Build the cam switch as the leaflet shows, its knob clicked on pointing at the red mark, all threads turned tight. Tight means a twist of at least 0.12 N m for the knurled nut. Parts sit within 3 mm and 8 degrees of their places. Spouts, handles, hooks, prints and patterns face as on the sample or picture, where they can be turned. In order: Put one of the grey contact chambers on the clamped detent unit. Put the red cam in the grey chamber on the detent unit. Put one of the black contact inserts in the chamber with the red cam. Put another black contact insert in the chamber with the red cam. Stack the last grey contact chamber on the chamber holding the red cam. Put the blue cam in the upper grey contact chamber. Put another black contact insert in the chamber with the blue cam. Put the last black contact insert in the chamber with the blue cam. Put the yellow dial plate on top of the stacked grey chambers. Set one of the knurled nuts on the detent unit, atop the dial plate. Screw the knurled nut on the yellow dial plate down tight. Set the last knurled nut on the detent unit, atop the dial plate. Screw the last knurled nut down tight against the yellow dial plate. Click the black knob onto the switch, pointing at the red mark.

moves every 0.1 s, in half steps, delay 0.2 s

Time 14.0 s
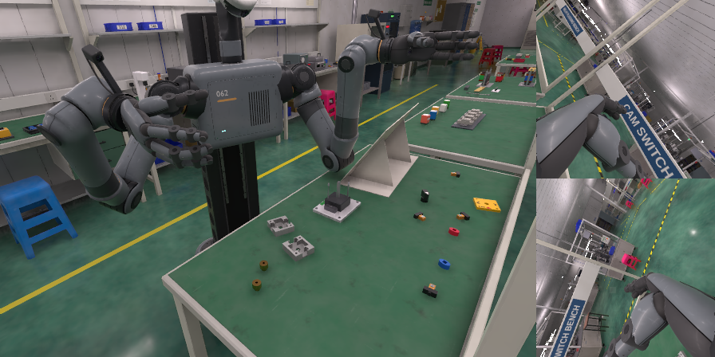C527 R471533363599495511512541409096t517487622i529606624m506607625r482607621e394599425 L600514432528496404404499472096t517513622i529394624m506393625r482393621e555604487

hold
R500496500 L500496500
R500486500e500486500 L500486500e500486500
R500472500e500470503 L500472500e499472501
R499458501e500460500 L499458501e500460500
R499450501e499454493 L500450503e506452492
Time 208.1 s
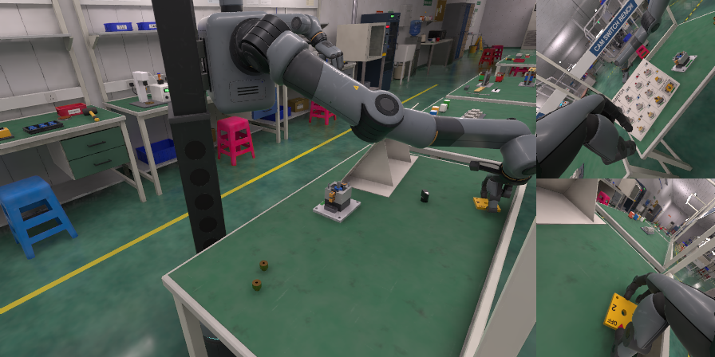C527 R650622427500600500551500586032t517514611i527579613m506545564r487542557e556549410 L560548556517598502440508580005t517469623i525438625m506456575r487460566e458496611

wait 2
R490482499500498500500t500504499
R475462502500492500500
R443456501499482498500i500497499
R414458503500472500500
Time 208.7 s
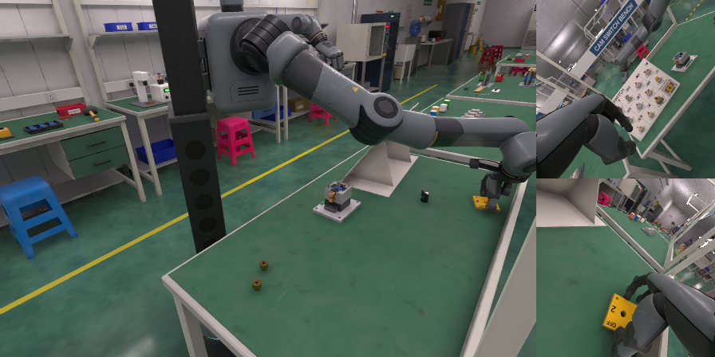C527 R649621428500600500550500586030t517515612i527578613m506545564r486543556e555549408 L560548556517598502440508580005t517469623i525438625m506456575r487460566e458496611

R399464505501468502500
R397466506501466502500
R396470505500464500500
R398472504501464502500
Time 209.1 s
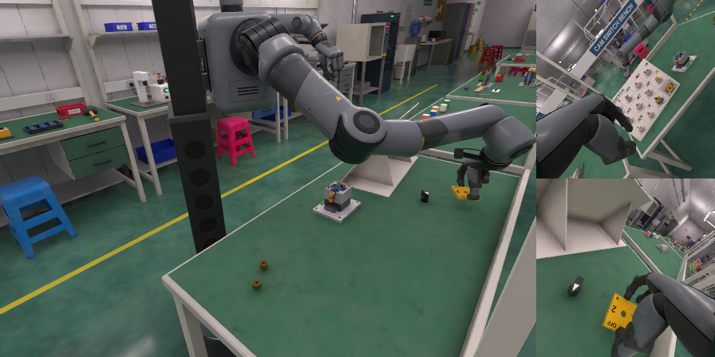C527 R630611429501600500531500595030t517514611i527578613m506545564r486543556e541553392 L560548555517598502440508580005t517469623i525438625m506456575r487460566e458496611

R396476505501466502500e445482452
R396478505501466502500
R396480505501464502500
R396478505501464502500
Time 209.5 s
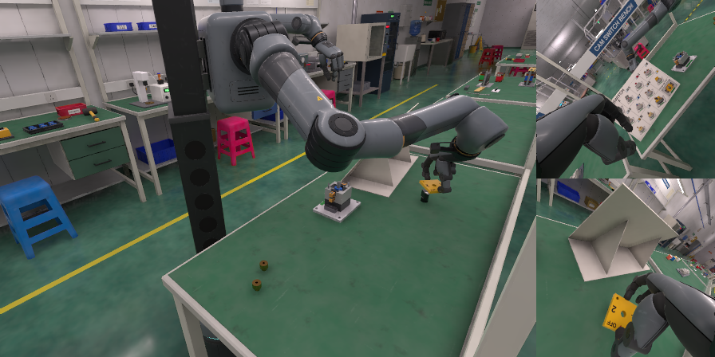C527 R608605430501600499505501600030t517514611i527578613m506545564r486543556e527551380 L560548556517598502440508580005t517469623i525438625m506456575r487460566e458496611

R396478505499466503500
R396480505501466502500
R396482505501464502500
R396484505501464502500
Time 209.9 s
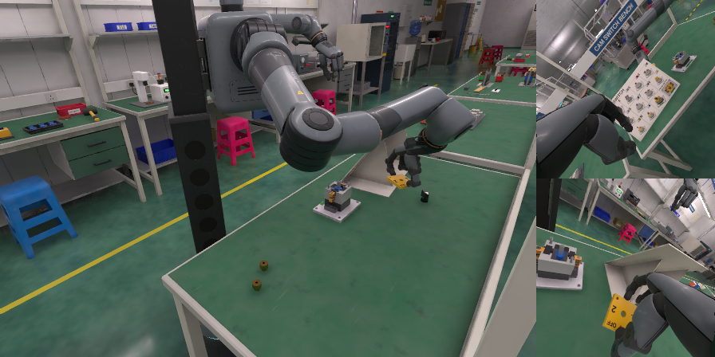C527 R588601431501600500482501598030t517514611i527578613m506545564r486543556e515546372 L560548556517599502440508580005t517469623i525438625m506456575r487460566e458496611

R396488505501464502500
R396492505499466503500
R403494505499468503500
R417496503501472502500
